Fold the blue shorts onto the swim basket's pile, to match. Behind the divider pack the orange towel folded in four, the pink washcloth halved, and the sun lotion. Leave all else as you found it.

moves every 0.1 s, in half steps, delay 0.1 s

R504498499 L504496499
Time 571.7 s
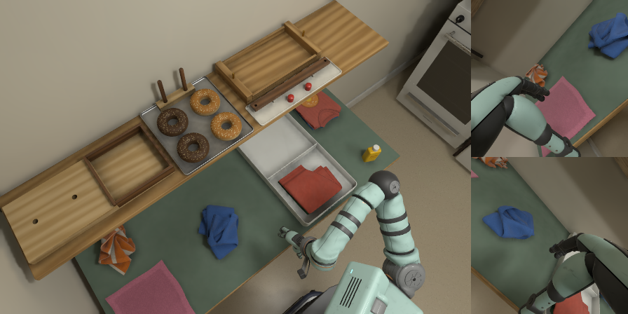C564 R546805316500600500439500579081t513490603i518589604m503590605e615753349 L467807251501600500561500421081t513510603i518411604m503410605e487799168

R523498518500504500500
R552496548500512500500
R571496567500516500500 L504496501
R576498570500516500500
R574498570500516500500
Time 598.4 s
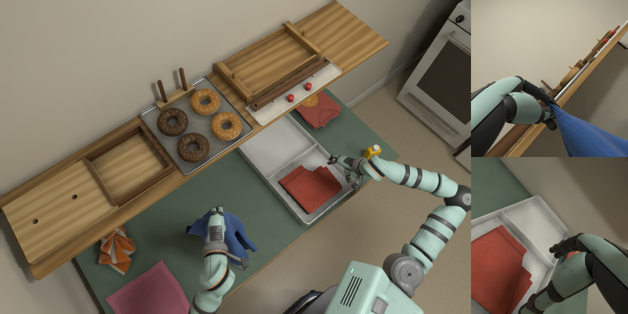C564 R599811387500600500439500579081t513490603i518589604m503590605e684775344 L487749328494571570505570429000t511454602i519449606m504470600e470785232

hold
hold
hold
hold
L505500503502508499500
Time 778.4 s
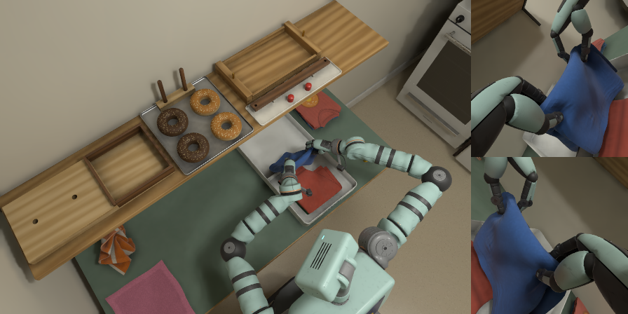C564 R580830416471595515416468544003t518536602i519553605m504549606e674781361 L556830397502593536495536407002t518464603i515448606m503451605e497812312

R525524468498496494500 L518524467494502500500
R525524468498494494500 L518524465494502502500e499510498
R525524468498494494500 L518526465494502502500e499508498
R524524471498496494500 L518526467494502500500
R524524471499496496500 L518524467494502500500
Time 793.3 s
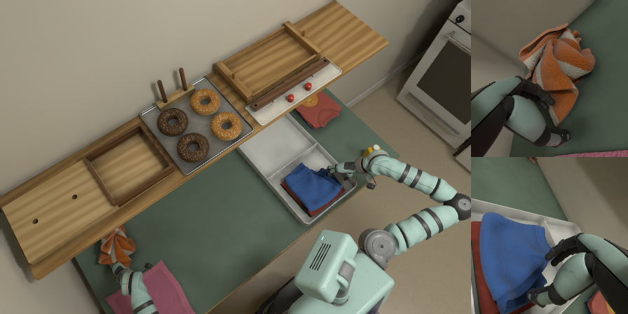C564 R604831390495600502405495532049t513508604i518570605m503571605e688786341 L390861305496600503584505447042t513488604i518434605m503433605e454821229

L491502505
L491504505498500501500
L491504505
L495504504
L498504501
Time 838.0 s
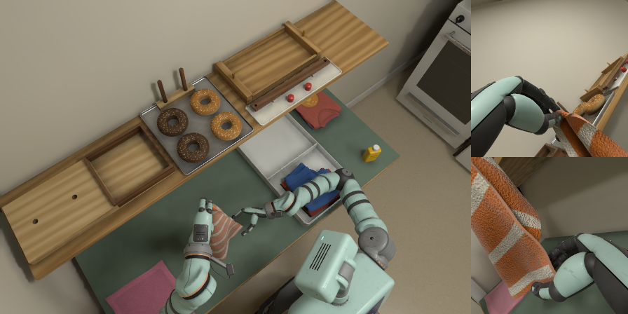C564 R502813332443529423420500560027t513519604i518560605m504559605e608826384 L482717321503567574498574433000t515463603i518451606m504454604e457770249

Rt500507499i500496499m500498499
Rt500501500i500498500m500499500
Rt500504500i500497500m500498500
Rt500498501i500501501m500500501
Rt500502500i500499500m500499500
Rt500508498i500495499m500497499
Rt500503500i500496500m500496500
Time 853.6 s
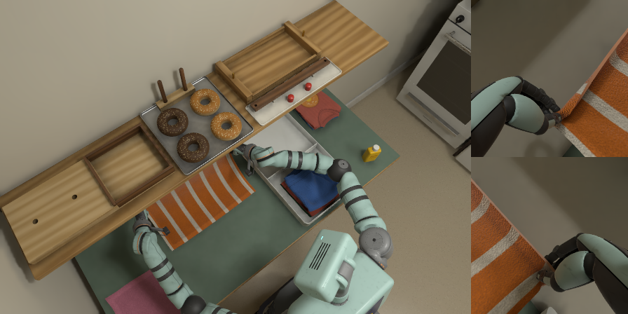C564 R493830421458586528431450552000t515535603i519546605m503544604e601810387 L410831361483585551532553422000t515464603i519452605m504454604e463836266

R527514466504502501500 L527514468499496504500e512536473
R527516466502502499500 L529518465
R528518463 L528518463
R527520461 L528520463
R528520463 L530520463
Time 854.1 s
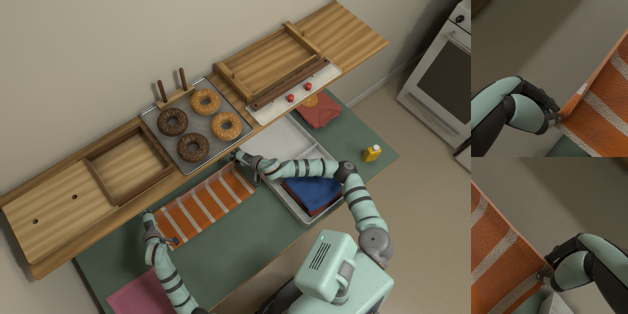C564 R500836411459586531431448551000t515535603i519546605m503544604e610817387 L418836351479584550532555423000t514464603i519452605m504454604e467848255

R528522463e523514499 L530522463
R530526463 L528526463
R530526463 L528528463
R528526463 L528526463
R525528467 L525528468
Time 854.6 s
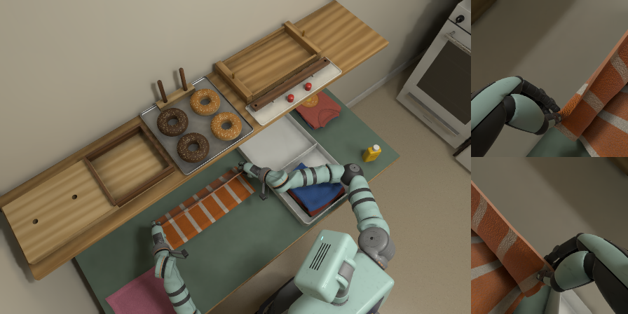C564 R508844401459586531432448551000t515535603i519546605m503544604e617823386 L426844341479584550532554423000t514464603i519452605m504454604e472856243

R522528470 L524530471
R520530472 L522530472
R521530474 L520528472
R518528477 L518528477e523522482
R515526480e509514495 L515526482
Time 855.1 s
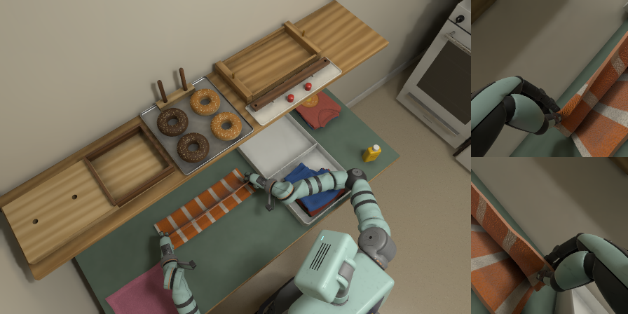C564 R514852393459586531431448551000t515535603i519546605m503544604e622830384 L432853333479584550532554423000t514464603i519452605m504454604e478862235

R513526483 L513526483
R513522483 L511522484
R509512489 L509512489
hold
R502498499
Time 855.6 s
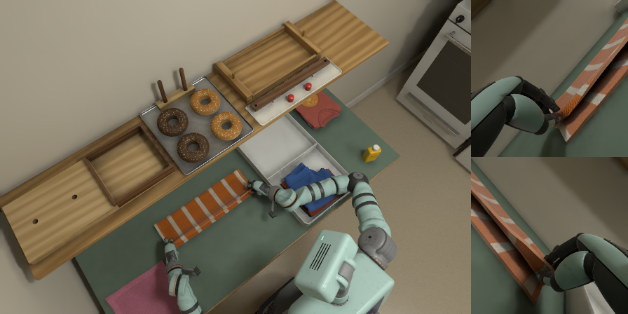C564 R516858389459586531431449551000t515535603i519546605m503544604e623833383 L434859330479584550532554423000t514464603i519452605m504454604e482865231

hold
hold
hold
L500496500
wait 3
R503502497 L503500497
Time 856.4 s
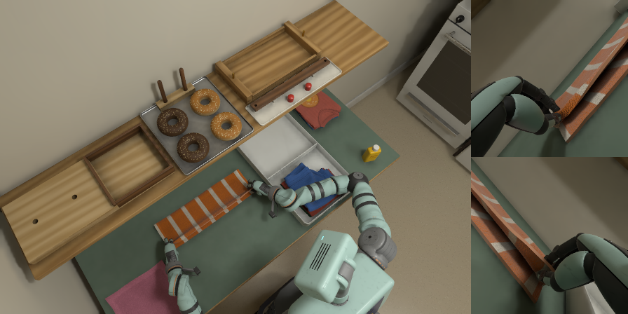C564 R516859390459586531431449551000t515535603i519546605m503544604e623833383 L434859330479584550532554422000t514464603i519452605m504454604e482865231

R503506497502498499500 L503504497
Rt499509496i498492497m500499499 L503502497502500499500t500492497i499509497m500501500
Rt498500499i498499499m500503500 Lt499501500i499503499m500498501
R504494499t498489501i499509500m500511501 L502494499t498513502i499493500m500490502
R504492499t499493501i499504500m500506502 L502492499t498508502i499498500m500495502
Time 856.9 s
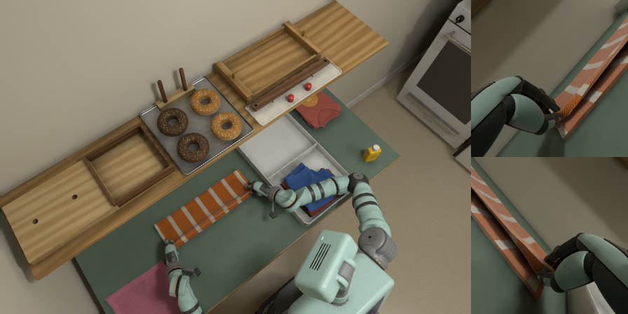C564 R517859389459586531431449550003t513533603i518548605m503547604e624833383 L434860330479584551533555423003t514466603i518451606m504451605e482865231

R502492499t499488502i500509501m501510502 L501490497t498514502i499492500m500491501
R501492497t500495501i500503501m500504501 Lt500504500i500498500m500499500
Rt500492500i500508500m500508500 L501494497t500507500i500493500m500494500
Rt500489500i500511500m500511500 Lt500510500i500490500m500490500
Rt500489500i500511500m500511500 L504496499t500511500i500488500m500488500
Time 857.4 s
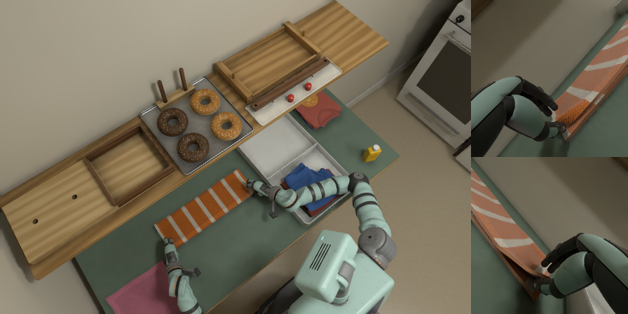C564 R517859389459586531431449550027t513520605i518559605m503560605e624833383 L434859329479584551533555423025t513479605i518442606m504442606e482865231

Rm500507500
hold
hold
hold
R503496497t500499500i500501500m500501500 L501496497t500502500i500499500
R511490490 L506490487
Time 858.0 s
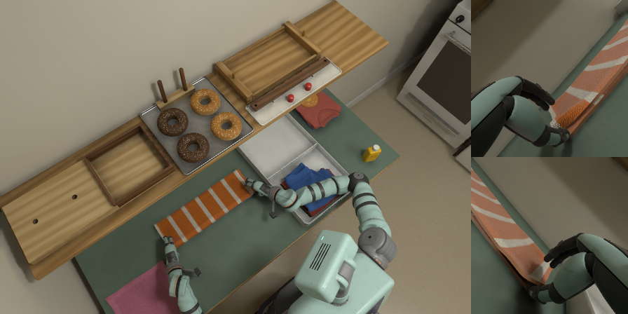C564 R517859389459586531431449550042t513512605i518567606m503567606e624833383 L435859329479584551533555423042t512488605i518433606m504433606e482865231

R520480485t500498500i500501500m500502500 L510480478498502501500m500499500
R520464489496494495500 L508462480490510501500
R513450494492488490500i500501500 L503448489479516501500t500501500i500499500
R509442497489488487500e505428522 L497442492474518498500
R510444499489488487500 L497444492476518497500
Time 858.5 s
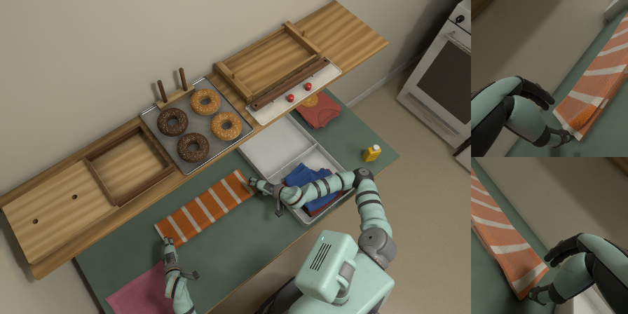C564 R521849387463590524424456548045t513511605i518568606m503568606e627823386 L436849325484590541524544413045t512489605i518432606m504432606e471854227

R508464499 L500464494485512499500e465460509
R504486499 L503486495
hold
hold
hold
Le484476484
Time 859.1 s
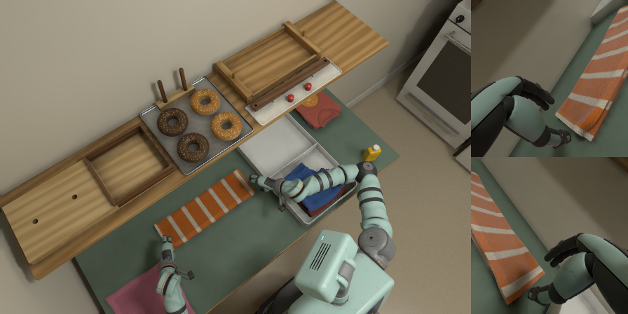C564 R522845387465591521421459547045t513510605i518568606m503568606e628818387 L436845324487592536520538410045t512489605i518432606m504432606e467849228

Le472448465
Le471436463
Le473432469
Le477438476
hold
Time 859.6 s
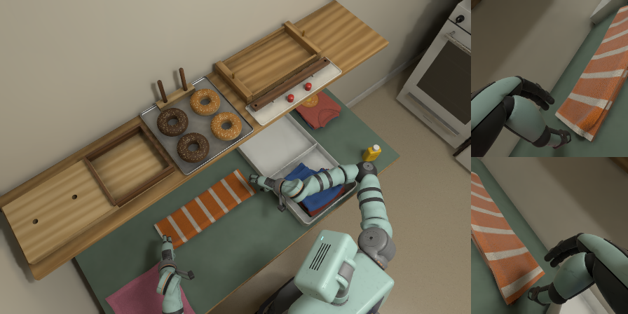C564 R522845386465591521421459547045t513510605i518568606m503568606e628818387 L436845324487593536520538410045t512489605i518432606m504432606e460832218

Le496488499
hold
hold
R516486503501496497500 L497500505497512503500
R530476509501494496500t500499500i500501500 L493502511493522504500t500501500m500499500
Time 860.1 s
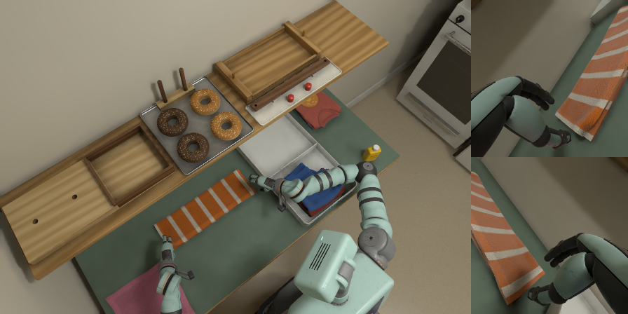C564 R522844387465591521421459546045t513510605i518568606m503568606e629816387 L435845324487593536519537409045t512489605i518432606m504432606e459830218

R535472511500494494500 L491502511491526505500
R533472512500492494500 L491502511492526507500
R533472510501492496500 L494502513492526507500
R533472510501494496500m500501500 L494502513491526505500i500499500
R533472512500494494500 L492502513493526504500
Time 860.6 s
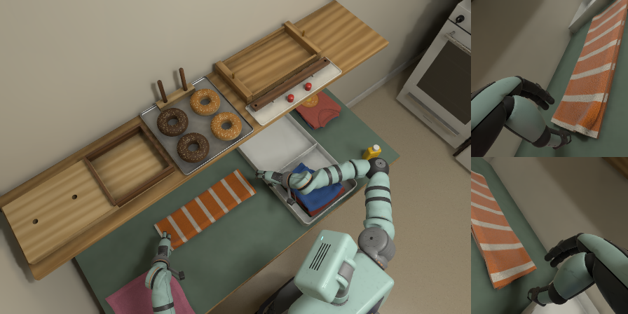C564 R531837390468593519416463540046t513510605i518569606m503568606e639806387 L433846328490595531494530405046t512490605i518432606m504431606e456828226

R533472512500494494500 L491504511493526504500
R533472512501494496500 L493502511492526507500
R533472510501494496500t500499500i500501500 L494502513492526507500t500501500m500499500
R533472510500494494500 L492502513492526507500
R533474512500492494500m500501500 L492502513494526506500
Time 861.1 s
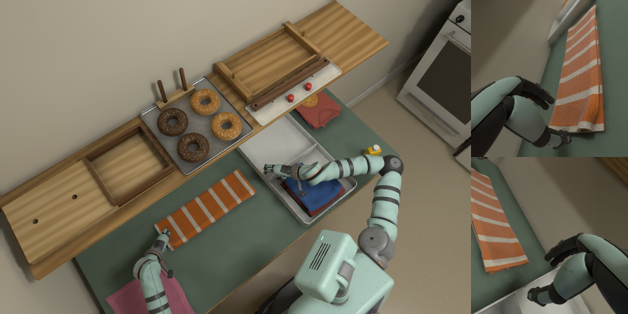C564 R540830394472594518412467535047t513509605i518569606m503569605e648797384 L430848332493596526468522408047t512491605i518431606m504431606e454827237

R535474511501490491500 L494510515494524506500
R535472511503488491500t500499500 L496518514494522508500
R535470511503486491500 L496522514496524508500
R537470511503486489500i500501500m500501500 L497522516496524508500
R538470513503488489500 L497522516497522509500
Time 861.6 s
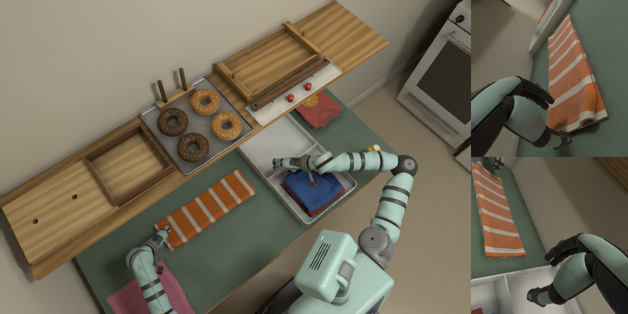C564 R549824398478596518406474524049t512509605i518570606m503570605e655789379 L428853336493597523446515418048t512491605i518431606m504430606e455827250

R535472511501488491500 L496520514497520509500
R526480508501490496500 L499520509497512505500
R516488505501494497500 L501520502
R511492503500496500500 L501520497
R511492501500496500500 L501518496
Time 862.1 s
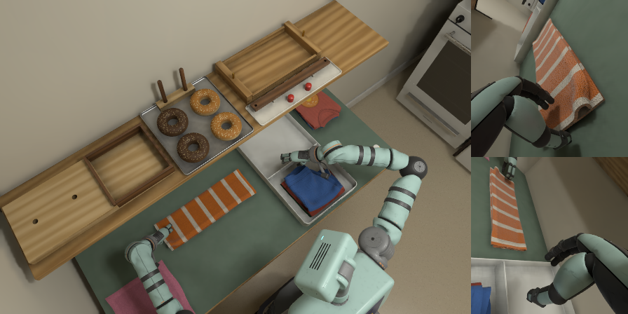C564 R556819401482597517403479516050t512508605i518570606m503571605e659786376 L427860339491597521435511425048t512491605i518431606m504430606e456829255

R507494502 L501510497
hold
hold
R501496497
hold
L501500497
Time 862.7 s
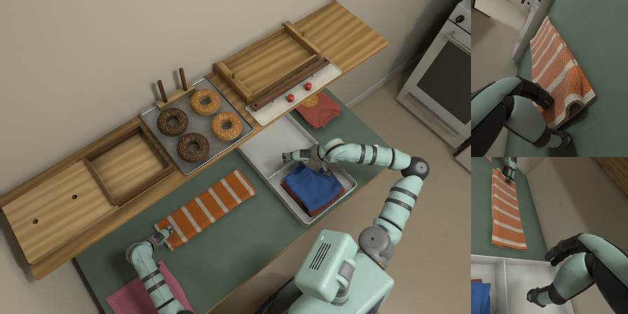C564 R557818401482597517403479514050t512508605i518570606m503571605e660786376 L427863339491597522436511424048t512491605i518431606m504430606e457829255

L501502497t500498500i500502500m500503500
Lt500495500i500504500m500506500
hold
Li500505500m500506500
Lt501495500
Li500505500
